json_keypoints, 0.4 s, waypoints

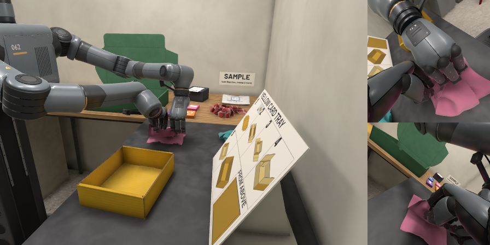R 543 123 53, 0 32 -95, 1 95 32, 0, tips 17 39 122, 24 56 124, 6 56 125, -13 52 122. L 623 130 55, -1 32 -95, -1 95 32, 0, tips 18 -40 122, 24 -54 125, 6 -53 123, -13 -50 121. Base. Camera 803 -809 444, -15 92 -35, 99 16 1
{"right": {"points": [542.8, 85.2, 166.7, 542.5, 113.7, 49.7, 542.7, 133.0, 56.1], "thumb": [17.0, 39.2, 122.1], "index": [24.3, 56.2, 124.0], "middle": [5.6, 55.9, 124.7], "ring": [-13.0, 52.1, 121.6]}, "left": {"points": [624.1, 92.3, 169.0, 623.3, 140.0, 58.4, 623.4, 121.0, 52.0], "thumb": [17.5, -39.6, 122.3], "index": [24.2, -54.5, 124.5], "middle": [5.6, -53.0, 122.9], "ring": [-12.8, -49.5, 121.3]}, "base": [0.0, 0.0, 0.000]}

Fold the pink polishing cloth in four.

{"right": {"points": [543.1, 77.7, 154.4, 542.6, 109.0, 38.1, 542.8, 127.8, 44.9], "thumb": [18.2, 46.2, 119.9], "index": [24.4, 52.0, 122.9], "middle": [5.6, 53.9, 123.3], "ring": [-13.0, 51.2, 121.2]}, "left": {"points": [623.9, 84.9, 156.5, 623.0, 135.0, 47.0, 623.1, 116.1, 40.2], "thumb": [18.5, -46.5, 120.0], "index": [23.2, -47.0, 121.7], "middle": [5.6, -52.8, 122.8], "ring": [-12.9, -50.2, 121.3]}, "base": [0.0, 0.0, -0.001]}
